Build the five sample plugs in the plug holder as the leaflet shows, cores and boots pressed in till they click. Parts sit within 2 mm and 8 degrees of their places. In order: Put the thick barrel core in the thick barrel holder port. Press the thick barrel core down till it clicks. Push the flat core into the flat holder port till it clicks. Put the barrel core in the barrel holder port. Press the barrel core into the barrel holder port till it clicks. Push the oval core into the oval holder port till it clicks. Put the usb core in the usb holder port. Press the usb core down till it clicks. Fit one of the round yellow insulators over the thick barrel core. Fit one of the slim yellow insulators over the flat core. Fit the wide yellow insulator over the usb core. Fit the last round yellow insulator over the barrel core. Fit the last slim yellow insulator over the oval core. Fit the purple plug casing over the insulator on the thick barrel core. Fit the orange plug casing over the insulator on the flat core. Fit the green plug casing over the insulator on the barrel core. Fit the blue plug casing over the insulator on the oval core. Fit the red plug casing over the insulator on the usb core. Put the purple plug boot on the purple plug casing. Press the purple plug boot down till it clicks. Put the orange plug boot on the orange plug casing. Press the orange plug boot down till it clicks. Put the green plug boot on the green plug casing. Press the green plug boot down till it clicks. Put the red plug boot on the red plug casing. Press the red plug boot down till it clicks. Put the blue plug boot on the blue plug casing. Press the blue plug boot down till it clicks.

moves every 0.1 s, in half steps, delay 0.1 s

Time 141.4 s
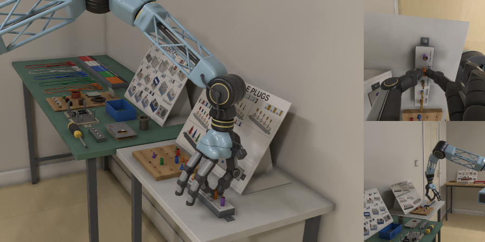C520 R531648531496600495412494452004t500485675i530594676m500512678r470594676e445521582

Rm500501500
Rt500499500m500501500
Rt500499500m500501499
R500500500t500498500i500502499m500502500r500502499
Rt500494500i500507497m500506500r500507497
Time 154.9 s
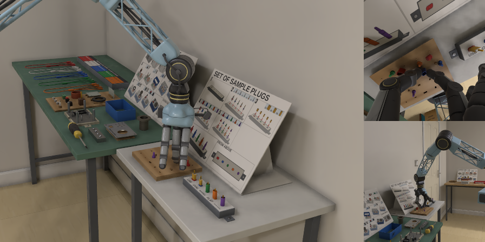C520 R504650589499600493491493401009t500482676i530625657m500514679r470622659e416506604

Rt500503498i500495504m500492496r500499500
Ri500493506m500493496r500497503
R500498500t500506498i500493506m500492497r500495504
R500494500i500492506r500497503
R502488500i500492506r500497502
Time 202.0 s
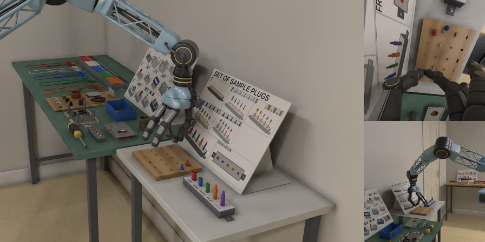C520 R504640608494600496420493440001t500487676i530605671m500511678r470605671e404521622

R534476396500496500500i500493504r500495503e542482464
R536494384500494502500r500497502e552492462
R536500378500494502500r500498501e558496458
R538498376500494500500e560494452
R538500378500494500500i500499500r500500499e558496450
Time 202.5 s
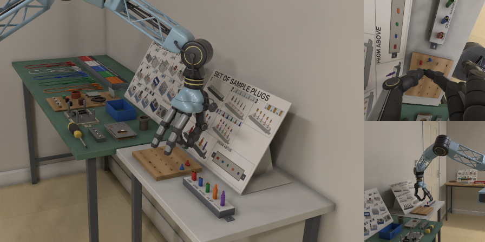C520 R513635580494600496423492437001t500487676i530598675m500511678r470602674e415516612

R538500380500492500500r500499500e558500448
R538500380498492500500i500499500r500498501
R534502388498494498500i500498501r500495502
R530502402500494498500
R522506426
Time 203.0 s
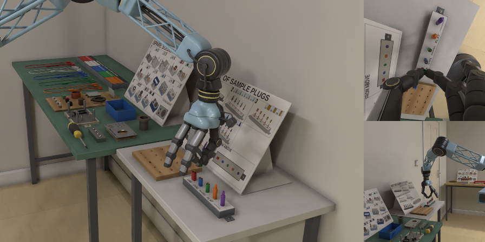C520 R523636548494600495427493432001t500487676i530595676m500511678r470597675e432516596

R516510452500496500500r500498501
R508510476
R502506490
hold
hold
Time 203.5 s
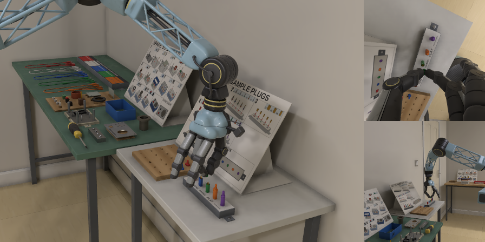C520 R525637541494600495428493431001t500487676i530595677m500511678r470595676e436517591

hold
R502500500
R502504498e500510506
R504510496500500498500e502510504
R504512496
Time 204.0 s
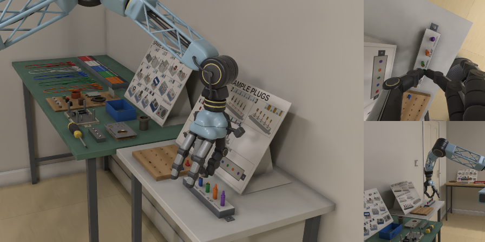C520 R525638541495600495428493431001t500487676i530595677m500511678r470595676e437518592

R506508494500500498500
R506508496500500498500
R504510498
R500510500
R500510500
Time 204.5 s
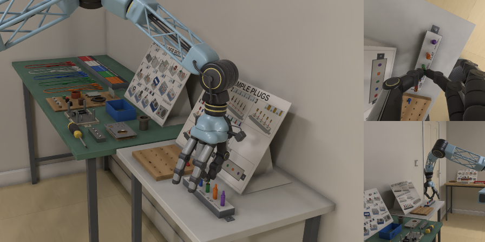C520 R527641540496600495428494431001t500487676i530595677m500511678r470595676e438519591

R500508500
R500510500
R500510500
hold
R500500500
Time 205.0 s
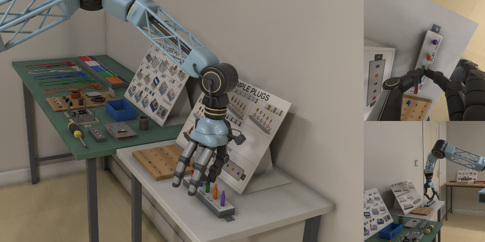C520 R527643540496600495428494431001t500487676i530595677m500511678r470595676e438520591

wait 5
Rt500506497m500491496
Rt500502499m500497499
Rt500499500m500501500
hold
Rt500499500m500501500
Rt500499500
Rt500497500m500503500
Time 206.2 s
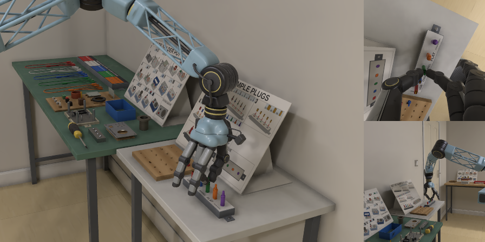C520 R527643540496600495428494431004t500486676i530595677m500513678r470595676e438520591

Rt500494500i500510495m500505500r500510495
Rt500494500i500517491r500517491
Rt500496500i500522486m500502500r500519489
Rt500499500i500519486r500516489
Ri500512491r500512491
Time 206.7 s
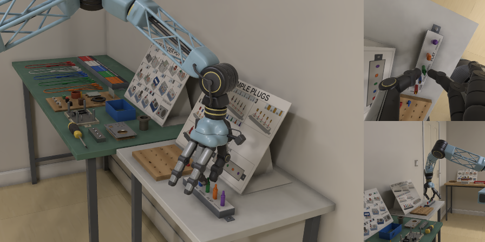C520 R527643540496600495428494431014t500480676i530612667m500518678r470612667e438520591

R498498498i500509493r500510492
R498492498502500498500i500505496r500507494
R496486498506500494500
R490482492512500488500r500502498
R484480486516500484500i500501499
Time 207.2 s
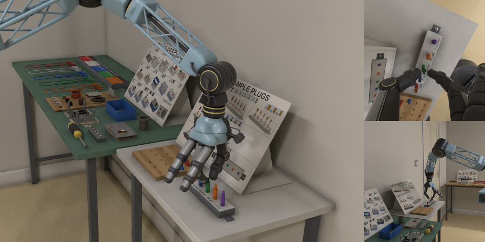C520 R526641540499600498428498430014t500480676i530624658m500517678r470624658e438518591

R482484482516500486500
R482494484512500488500
R490502490508500494500
R494504498
R500506500
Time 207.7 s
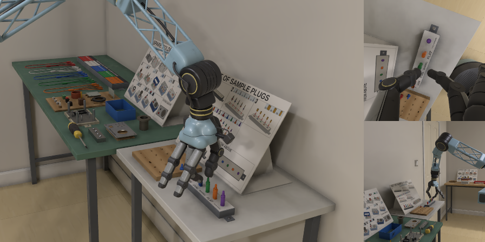C520 R523639537509599509429513431014t500480676i530624657m500517678r470624657e436506583

R500510500
R500512500
R500518498
R498524500
R496528500t500498501
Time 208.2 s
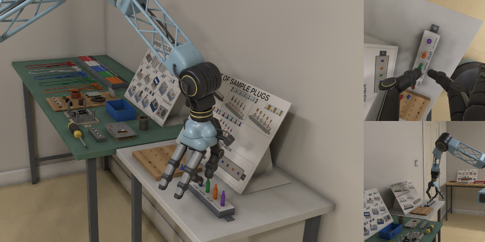C520 R523640537509599509429513431013t500481675i530625657m500517678r470624657e436506582

hold
R496524498
R496518498t500498502
R494510496t500498503
R494502496t500498503
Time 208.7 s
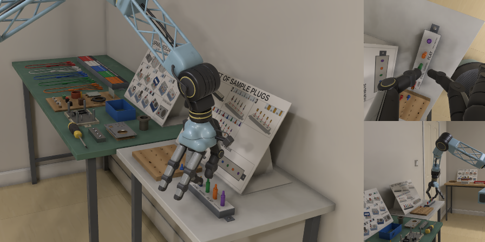C520 R523640537510599510429514431014t500480675i530625657m500517678r470624657e436506582

R496496496
R498490498e494504512
R500484500t500501500e492500512
R500476502t500502499
R500474500
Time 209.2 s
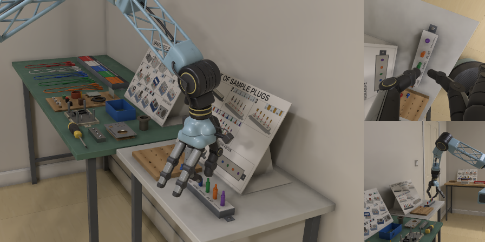C520 R522637536509599509429512431015t500479677i530625657m500517678r470624657e435505583

R500482500
Rt500501499
hold
R500500498
hold
hold
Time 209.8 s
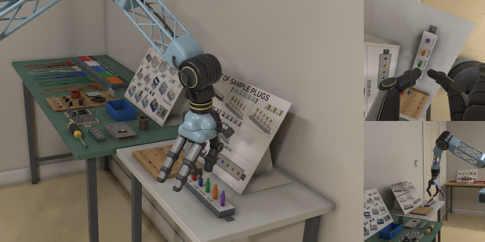C520 R522635536508599509429512431014t500481676i530625657m500517678r470624657e434504583

R498500508498500500500
R496500520
R494500540496498504500
R490500556494496506500
R488500576494496506500e470514552
R484500594494496506500e462518560
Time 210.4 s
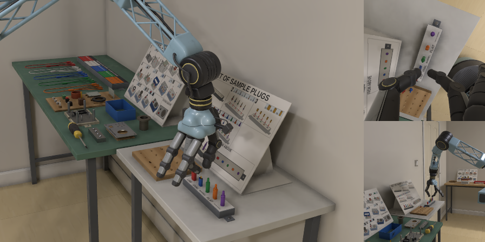C520 R521635543506600506429509430014t500481676i530625657m500517678r470624657e431505588

R480500610492494508500e456520566
R478502620490494508500e454524566
R478502622492494508500e454526564
R480508616492496508500
R484528590494496508500
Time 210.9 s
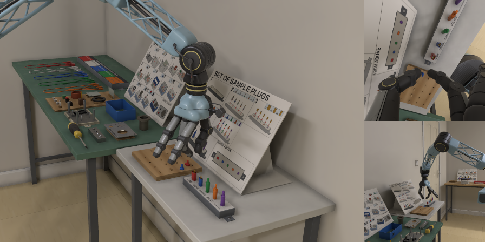C520 R515635574499600499433498426014t500480676i530625657m500517678r470624657e417512607

R488546562494496506500
R496546528496496504500
R500534508
R500518498
hold
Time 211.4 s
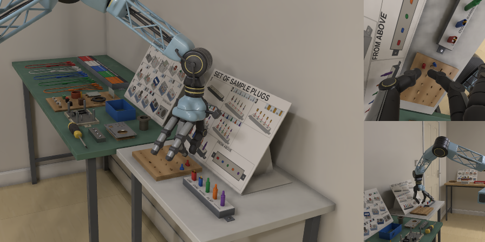C520 R513643585495600494435492425014t500480676i530625657m500517678r470624657e417519611

hold
hold
R500508500
R498518500
R498524500
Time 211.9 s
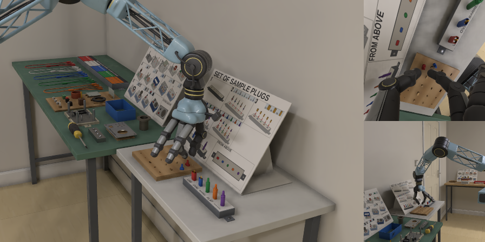C520 R513645585495600495435493424014t500480676i530625657m500517678r470624657e418519611

R500522500
R500518500
R500514500
hold
hold
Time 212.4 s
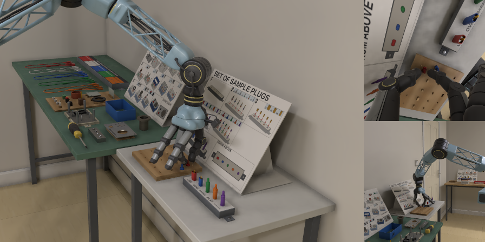C520 R513650585495600494435493424014t500480676i530625657m500517678r470624657e419522612

hold
Rt500504500m500497500
R500500498t500505500m500495500
Rt500505500m500495500
Rt500505500m500495500
Rt500505500m500495500
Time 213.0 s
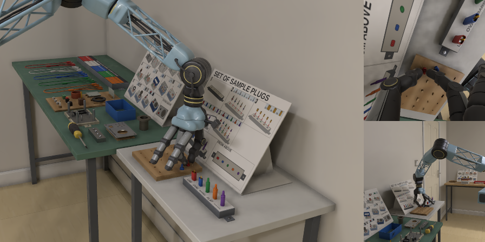C520 R513650585495600495435493425006t500484676i530625657m500514678r470624657e419522612

Rt500502500m500498500
Rt500503499i500499501m500495498r500499501
Rt500505497i500493506m500490495r500494505
Rt500508496m500486493r500493506
Ri500492506m500487494r500492506
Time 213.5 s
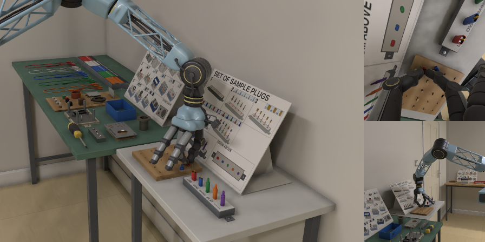C520 R513650585495600495435493425002t500487676i530623658m500511678r470623658e419522612

R500494500t500509497i500492506m500487495r500492506e496504504
R500482500i500492506r500492506
R500462500i500492505r500492505
R500440496i500492505r500492505
R502434472i500492505r500492505
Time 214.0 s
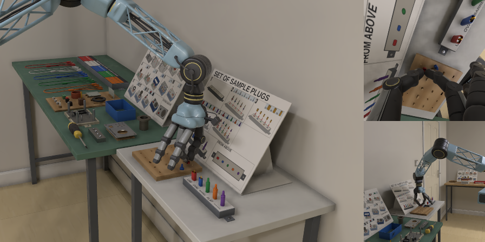C520 R513647585496600495435493424000t500487676i530611668m500511678r470611668e418520612

R508444432i500492505r500492505
R512464400500502502500i500492505r500492505e526476464
R512486388e536488462
R508504410
R506512438500502500500
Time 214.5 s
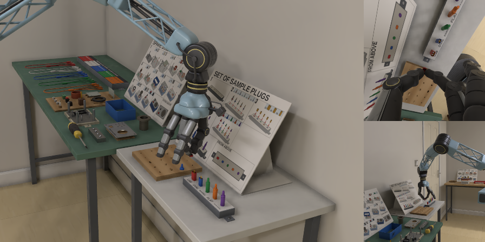C520 R515635567495600495434493425000t500487676i530600675m500511678r470600675e421512604

R504510468
R500506488
R500502498
hold
hold
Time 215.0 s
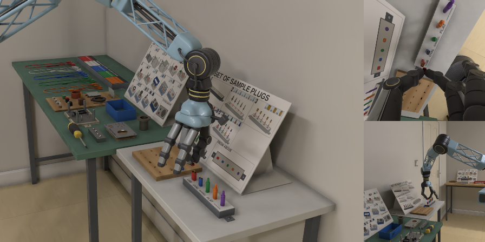C520 R516637559495600495434493426000t500487676i530598675m500511678r470598675e425512601

R502502500
R504506498500498500500
R504510496
R504510496500496498500
R504510496
R504510498502498500500
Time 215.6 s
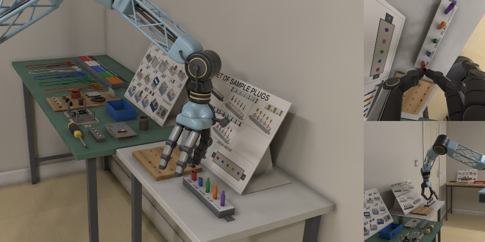C520 R516639558495600495435493425000t500487676i530598675m500511678r470598675e426513600

R504510498502498500500
R502508498
R500508500
R500508500
R500510500
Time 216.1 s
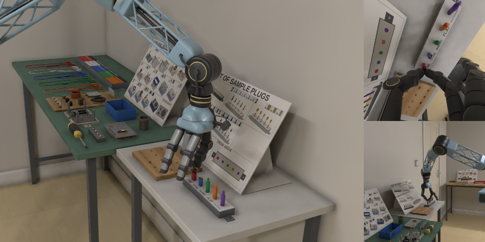C520 R517641558496600496436494423000t500487676i530598675m500511678r470598675e427514600

R498508498
R500506500
R500500500
hold
hold
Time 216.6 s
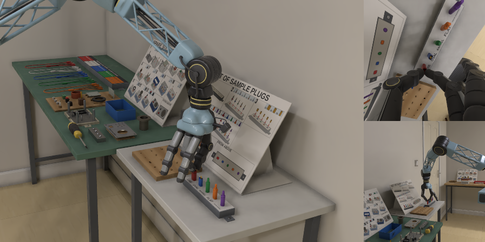C520 R517642558496600496436494423000t500488676i530598675m500511678r470598675e428515600

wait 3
Rt500507497m500488495
Rt500503499m500495498
Rt500499500m500501500
hold
Rt500499500m500501500
Rt500499500
Rt500498500m500502500
Rt500494500i500506497m500506500r500506497
Rt500493500i500515491r500515491
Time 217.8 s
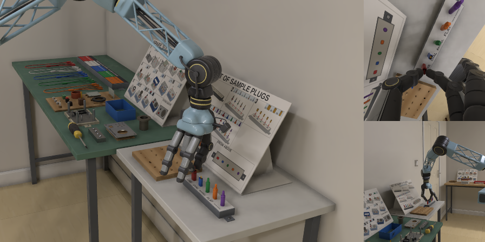C520 R517642558496600496436494423005t500485676i530598675m500513678r470598675e428515600

Rt500496500i500515491m500503500r500515491
Ri500513491r500513491
Ri500510492r500510492
hold
Ri500506495r500506495
Ri500506495
R498494498502500498500
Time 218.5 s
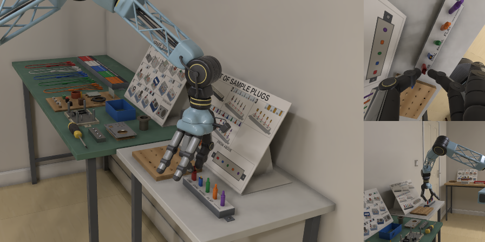C520 R517642558496600496436494423015t500480676i530616665m500518678r470616665e428515600

R498488498504500496500i500506495r500506495
R492482492510500490500
R488484486516500486500
R484488480518500486500i500505496r500505496
R484492480514500488500i500505496r500505496
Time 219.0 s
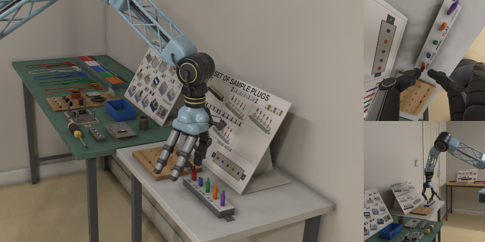C520 R516639556503600504436505423014t500480676i530619662m500518678r470619662e426507596

R488498488508500492500i500505496r500505496
R494502494i500503497
R498508500
R502510500
R500512500
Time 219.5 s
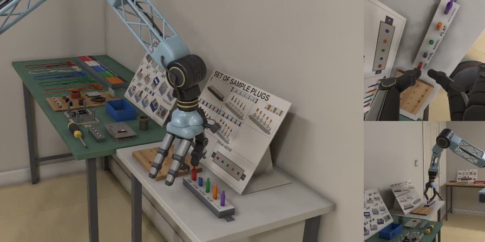C520 R514640554508599509436512424014t500480676i530624657m500518678r470624657e426501590

R500518500
R500524502
R500528500
R498528500
R496526498t500496502
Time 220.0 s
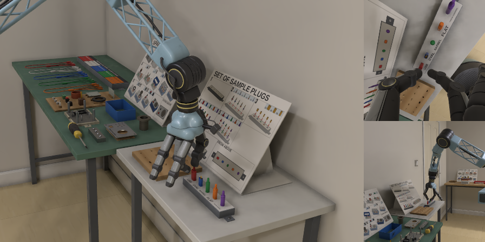C520 R514640554509599510437514424012t500483674i530625657m500518678r470624657e427501590

R494518498498500504500t500496503
R496512496t500495503
R496504496
R496496496t500496503
R498490498
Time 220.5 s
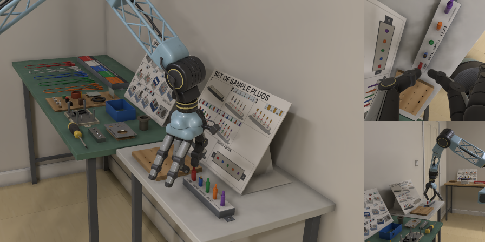C520 R514640554509599510437513424015t500480676i530625657m500518678r470624657e426501589

R500484498e494500508
R500478500t500501500
R500474500t500502499
R500480500
Rt500502499
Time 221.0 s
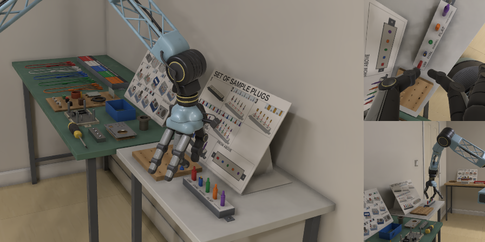C520 R513635553508599509436512424016t500478677i530625657m500518678r470624657e424499590

hold
hold
R498498508498502502500
R496500520496502504500
R492500540494502506500
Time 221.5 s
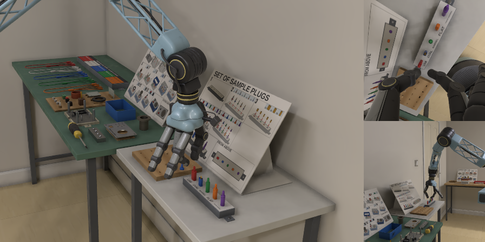C520 R513634554507599509436511424015t500480676i530625657m500518678r470624657e424499590

R490502556490504508500
R484502578488504510500e464532564
R482508590488504510500e462540568
R484526578490504510500
R490544558490504508500
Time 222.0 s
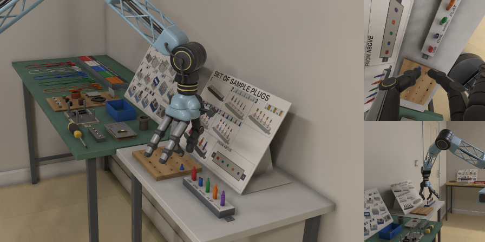C520 R509636572500600500433500426015t500480676i530625657m500518678r470624657e417505603

R494548530492504508500
R496536512
R500518500498502502500
hold
R500500500500500500500
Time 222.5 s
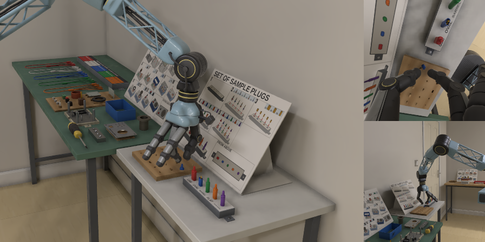C520 R508644577495600494431492428015t500480676i530625657m500518678r470624657e417515610

hold
R500500498
R500508500
R500518500
R500524500
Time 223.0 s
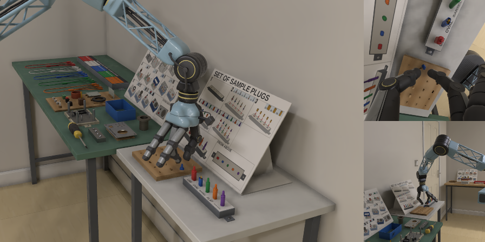C520 R508645578495600494431492428015t500480676i530625657m500518678r470624657e417515610

R500524500
R500518500
R500512500
R500506500
hold
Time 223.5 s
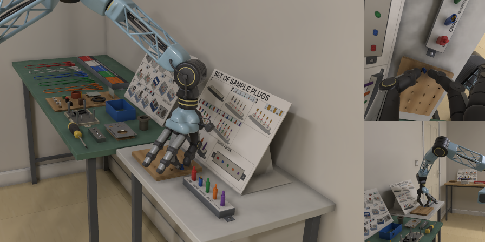C520 R508650578495600494431492428015t500480676i530625657m500518678r470624657e419518610

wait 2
Rt500505500m500496500
R500500498t500506500m500494500
Rt500506500
Rt500506500m500494500
Rt500506500m500494500
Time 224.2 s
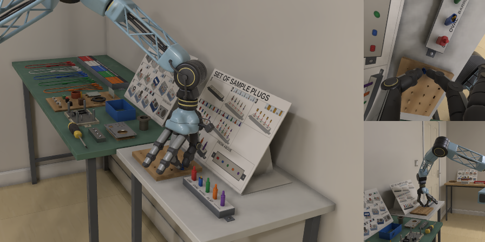C520 R508650577495600494431492428006t500484676i530625657m500513678r470624657e419518610

Rt500502499m500497499
Rt500504497i500497503m500492496r500497502
Rt500507496i500493506m500487493r500493506
R500496500t500509496m500486493r500493506
R500486500i500492506m500487494r500492506
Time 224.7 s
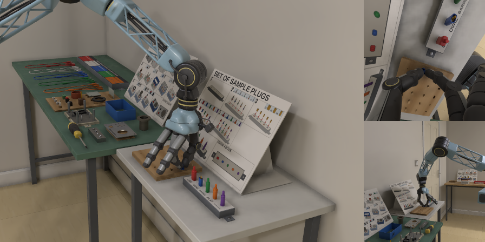C520 R508650577495600494431492428001t500486676i530623659m500511678r470622659e419518610

R500470500i500492506r500492506e490488502
R500454500i500492506r500492506e484480500
R506444488500502500500i500492505r500492505e490474492
R516440464500508500500i500492505r500492505e504474480
R532452436500524500500i500492505r500492505e526488470
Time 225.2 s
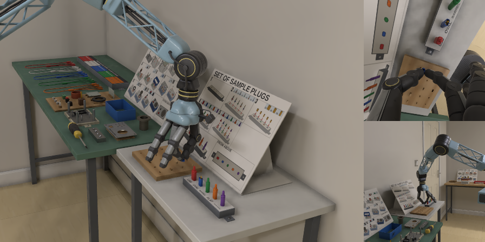C520 R509642577495600494431493428000t500487676i530611668m500510678r470610668e416514609

R546474410500550502500i500492505r500492505e552514464
R550492404500570502500i500492504r500493504e564532464
R546502410500580500500e560538468
R534506434500574498500e546536476
R520510458500560500500i500496502r500498500
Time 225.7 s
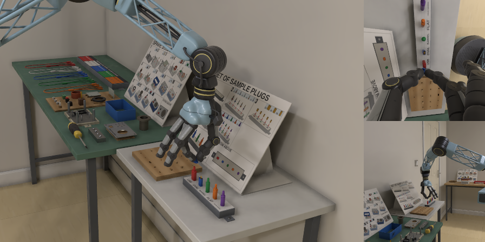C520 R520635555492600498404492473000t500487676i530598675m500510678r470599675e430519600

R510510480500538500500
R504506492r500498501
Rt500509496r500497501
hold
hold
